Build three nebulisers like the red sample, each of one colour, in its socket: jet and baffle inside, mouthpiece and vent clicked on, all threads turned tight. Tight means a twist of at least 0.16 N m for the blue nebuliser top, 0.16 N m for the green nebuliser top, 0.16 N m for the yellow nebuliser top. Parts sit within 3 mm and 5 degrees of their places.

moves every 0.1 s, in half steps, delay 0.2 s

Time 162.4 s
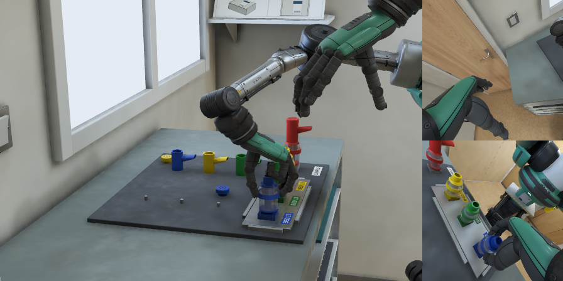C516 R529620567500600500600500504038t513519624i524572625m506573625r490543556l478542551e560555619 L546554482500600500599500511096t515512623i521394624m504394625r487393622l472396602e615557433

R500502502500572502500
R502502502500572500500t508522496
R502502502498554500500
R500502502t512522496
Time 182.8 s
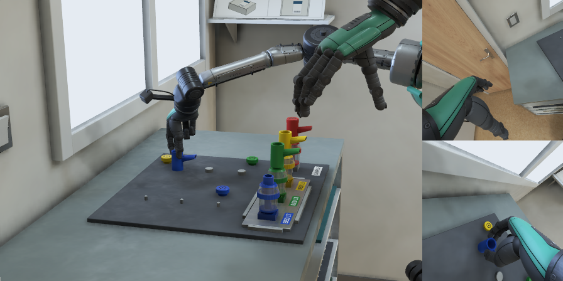C516 R477624651500600500474500597025t515526625i524566625m506566625r490540566l479539559e566559642 L546554482500600500599500511096t515512623i521394624m504394625r487393622l472396602e615556433

Rt502526491i498489496m499490495r500500497l501500497
R500488500t503527490i498487496m499488495l501501497
R500466500i498486496m499487495r500500497l501501498
R510438483r500500497l500500498
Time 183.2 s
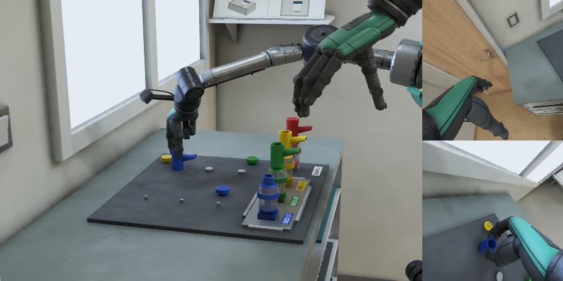C516 R477624651500600500474500597022t515529624i524565625m506566625r490540564l479539557e566559642 L546554482500600500599500511096t515512623i521394624m504394625r487393622l472396602e615556433

R529418453l500500498
R544408426r500500497l500500498
R549404419500500500500
R551408417r500501497l500501498
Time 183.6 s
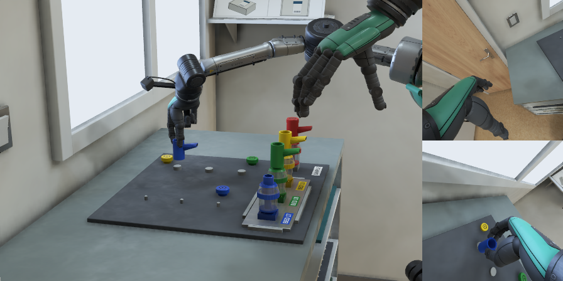C516 R480612645500600500474500597021t515529624i524565625m505566625r490540561l479540555e569550645 L546554483500600500599500511096t515512623i521394624m504394625r487393622l472396602e615556433

R552416413
R557430403
R561446396r499501498l500501498e508460481
R566464390
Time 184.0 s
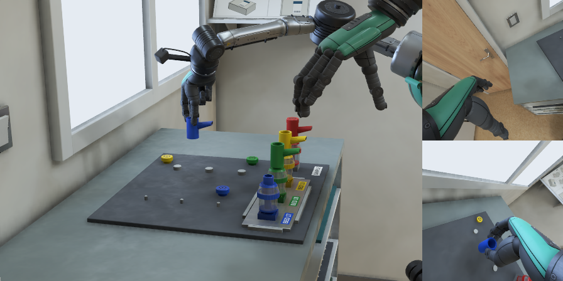C516 R490594629499600500474499597021t515529624i524565625m505566625r491541558l479541552e573541645 L546554482500600500599500511096t515512623i521394624m504394625r487393622l472396602e615556433

R566482386
R567494384498500498500i498486495r500502499e496470459
R569500385e497466451
R569502385e500458440
